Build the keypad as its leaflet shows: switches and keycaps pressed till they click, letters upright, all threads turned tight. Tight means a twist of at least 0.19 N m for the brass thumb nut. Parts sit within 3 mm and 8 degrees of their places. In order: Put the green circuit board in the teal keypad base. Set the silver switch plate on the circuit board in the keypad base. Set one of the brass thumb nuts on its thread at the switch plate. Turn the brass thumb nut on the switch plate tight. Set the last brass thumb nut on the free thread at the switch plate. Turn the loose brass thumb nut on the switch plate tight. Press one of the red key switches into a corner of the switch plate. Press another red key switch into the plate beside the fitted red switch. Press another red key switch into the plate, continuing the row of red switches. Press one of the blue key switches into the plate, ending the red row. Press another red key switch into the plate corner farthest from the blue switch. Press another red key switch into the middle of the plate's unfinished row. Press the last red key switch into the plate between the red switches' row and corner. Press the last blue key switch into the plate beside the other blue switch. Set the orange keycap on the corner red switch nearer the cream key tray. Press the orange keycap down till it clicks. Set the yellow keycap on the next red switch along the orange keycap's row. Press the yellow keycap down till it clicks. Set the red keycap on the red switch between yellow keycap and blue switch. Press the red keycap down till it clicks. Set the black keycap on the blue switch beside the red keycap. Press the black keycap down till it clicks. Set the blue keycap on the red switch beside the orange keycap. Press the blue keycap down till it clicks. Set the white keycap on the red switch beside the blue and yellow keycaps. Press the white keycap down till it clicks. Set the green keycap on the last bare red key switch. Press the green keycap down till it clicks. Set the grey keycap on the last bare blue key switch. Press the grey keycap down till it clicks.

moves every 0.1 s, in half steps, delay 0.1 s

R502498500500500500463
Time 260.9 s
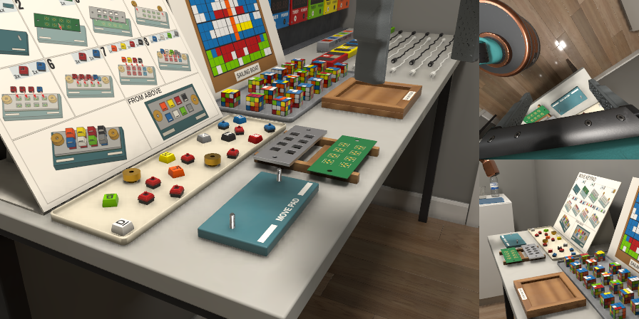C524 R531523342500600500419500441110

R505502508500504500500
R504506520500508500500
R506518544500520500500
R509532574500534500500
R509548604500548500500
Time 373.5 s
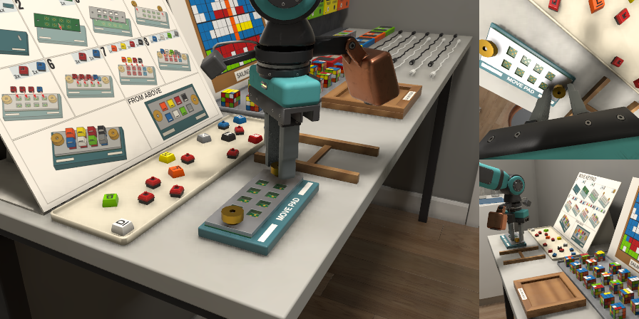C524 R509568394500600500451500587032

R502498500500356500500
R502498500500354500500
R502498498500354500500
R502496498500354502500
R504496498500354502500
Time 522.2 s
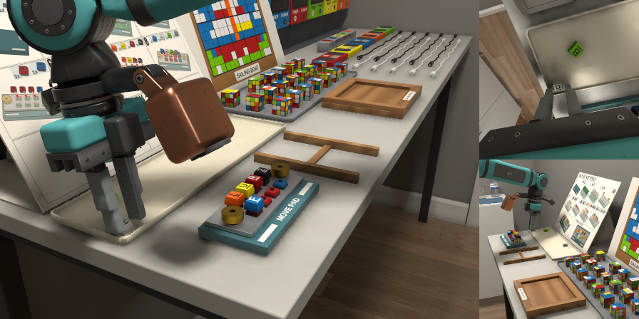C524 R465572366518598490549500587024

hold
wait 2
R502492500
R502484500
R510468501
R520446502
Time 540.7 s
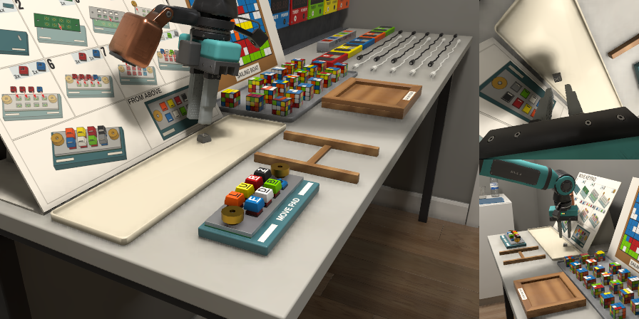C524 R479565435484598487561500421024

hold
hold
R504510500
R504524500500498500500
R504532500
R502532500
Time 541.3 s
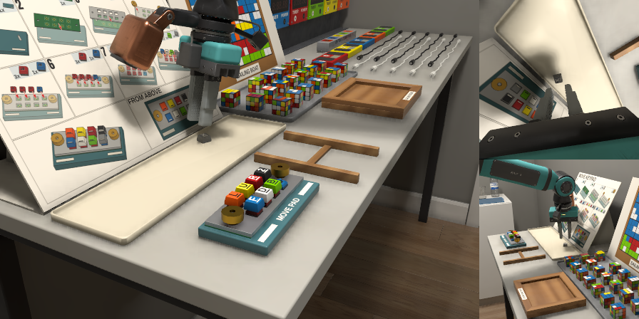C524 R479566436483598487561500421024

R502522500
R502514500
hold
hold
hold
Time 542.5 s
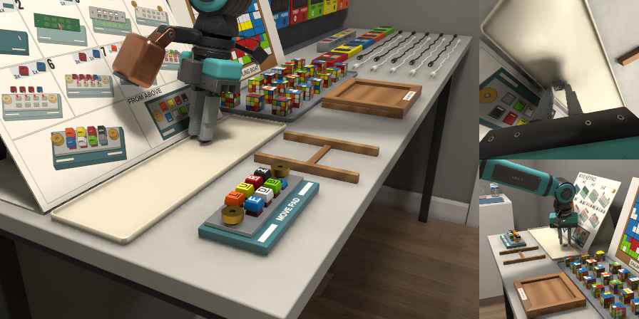C524 R479572435484598487562500421016

hold
R502496500
R502490500
R504480498
R507460493500498500500
R513444483500496500500
R524436460500490500500
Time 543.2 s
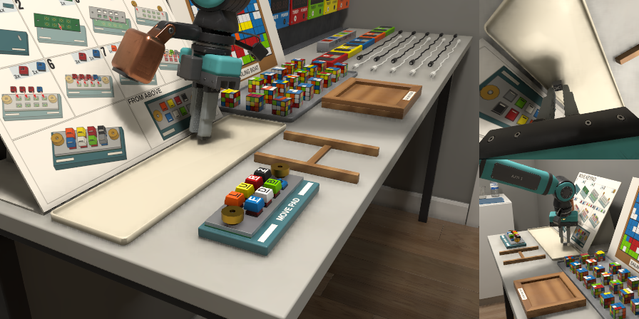C524 R480570435484598487562500422016

R536438434500484500500
R552452405500478500500
R564470386500474500500
R573488375500472500500
R575498371500470500500
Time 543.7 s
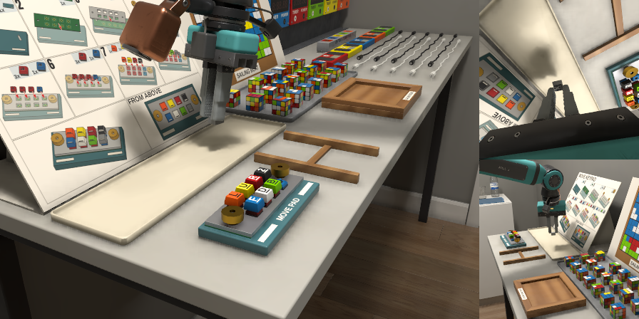C524 R487560422486598486570500429016

R575504369498470500500
R575508369498470500500
R571508375498472500500
R566508388500474500500
R550506413500480500500
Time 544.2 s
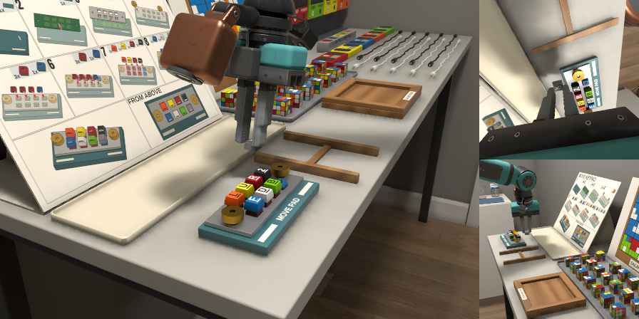C524 R502561394489598483584500446016

R537504438498484500500
R521500466
hold
R505496493
R504498496500500500500
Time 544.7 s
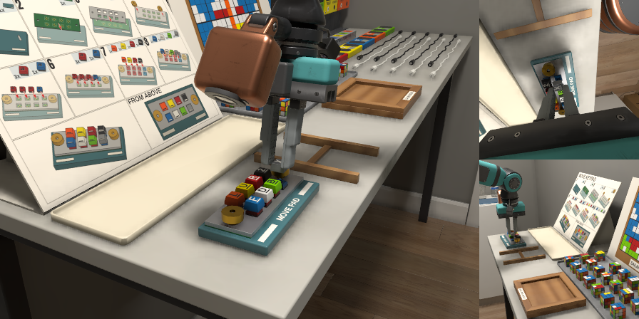C524 R508562384490598482589500454016

R502498498
hold
hold
R504502502
R504506502
R504510502
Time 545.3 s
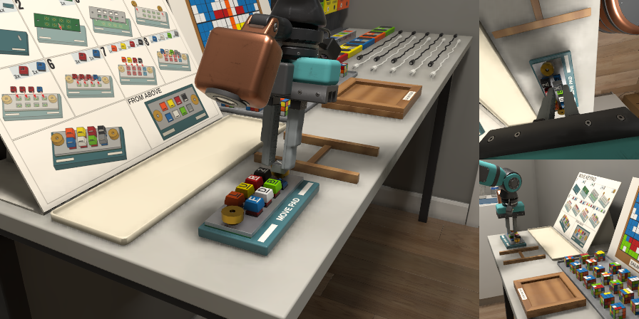C524 R508562384490598482589500454016

R504512500
R504510500
R504508500
hold
R502500500
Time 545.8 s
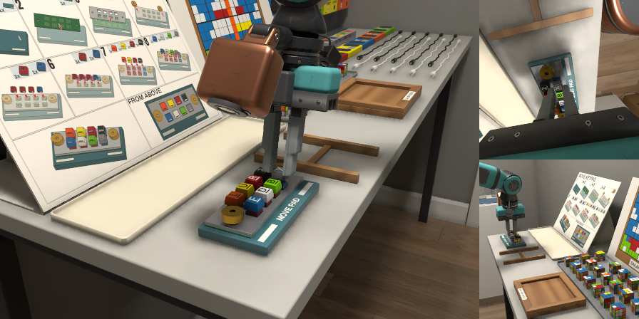C524 R508565384490598482589500454016

hold
R502496500500500500505
hold
hold
R502498500
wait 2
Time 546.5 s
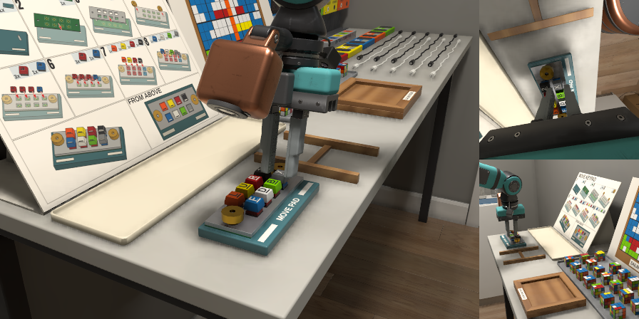C524 R508565384490598482589500454021

hold
R502492500
R502490500
R502490500
R504492500
hold
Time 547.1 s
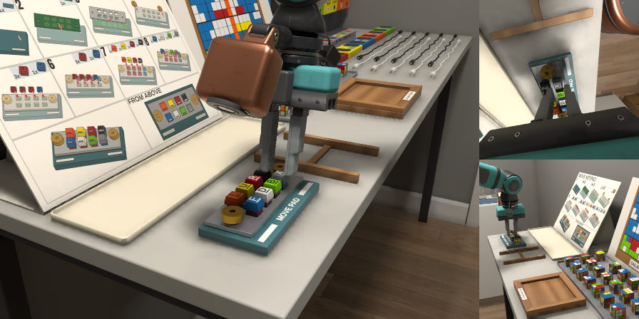C524 R508564384490598482589500454021

hold
hold
hold
R502498504510500495489
R505500508521500490500
R507500509529500485500
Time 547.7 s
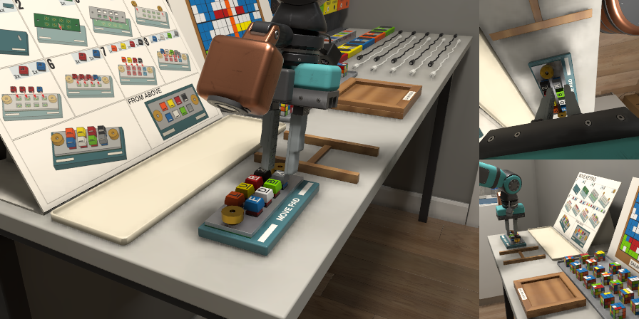C524 R508564384492598484589500454009

R507502509531500485500
R507512507523500488500
R504524504
R504530502
R504530502
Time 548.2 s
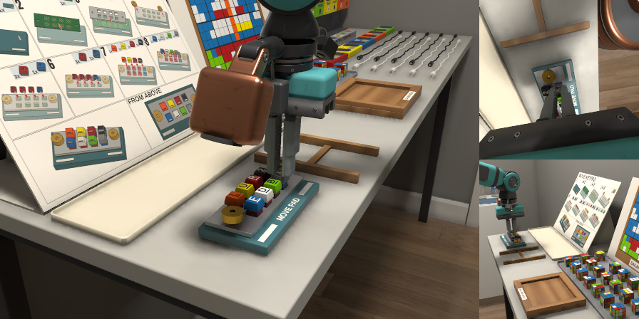C524 R509566386500600500589500454009

hold
hold
R502516500
R502504500
R502496500
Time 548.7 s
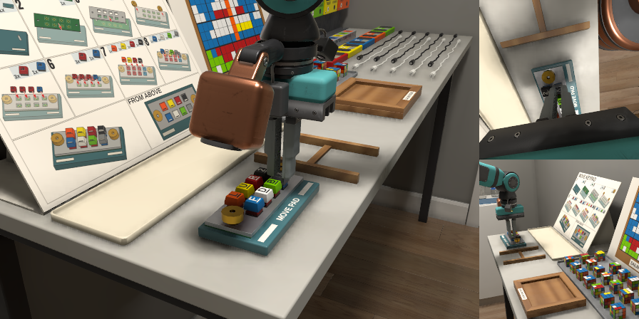C524 R509566386500600500589500454009

R502492500
R502494500
R504498500
hold
hold
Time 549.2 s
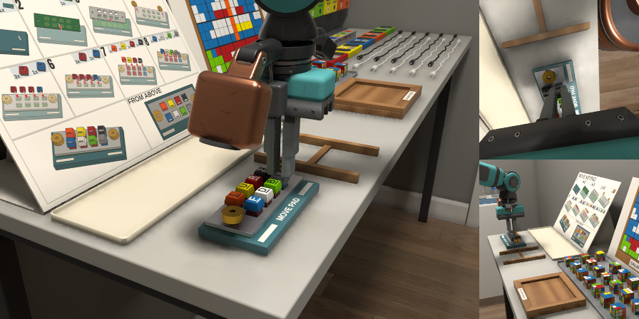C524 R509566386500600500589500454009

hold
R504490500
R506480499
R514458499
R524438500500500500540
R538420499500500500540
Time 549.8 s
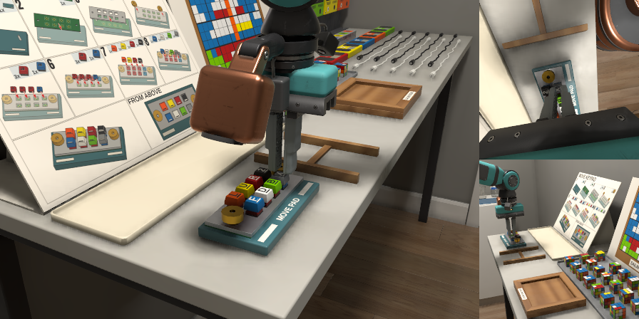C524 R510562386500600500589500454009

R548408498500500500540
R558402497500500500523
R560402497
R558406497
R554414497
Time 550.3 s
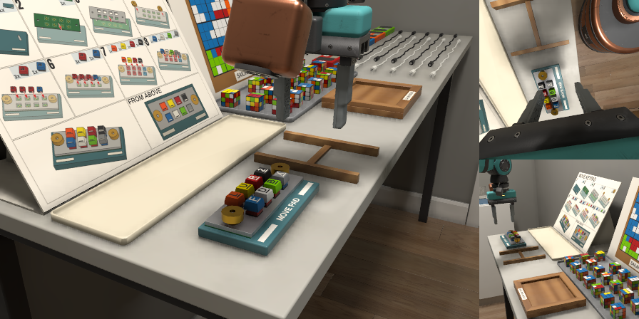C524 R519544385500600500589500454060

R544432498
R532450499
R520470498
R510484499
hold
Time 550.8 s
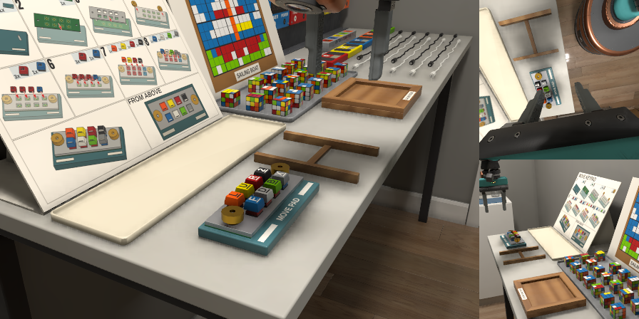C524 R526534385500600500589500454060

hold
hold
hold
hold
hold
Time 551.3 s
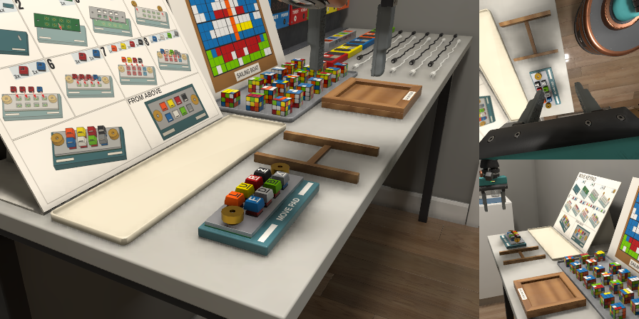C524 R526533385500600500589500454060

hold
hold
hold
hold
hold
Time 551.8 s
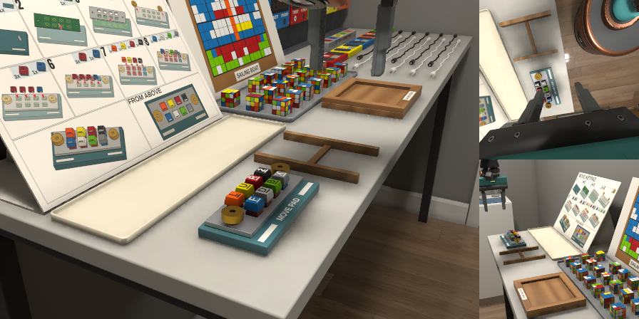C524 R526533385500600500589500454060

done
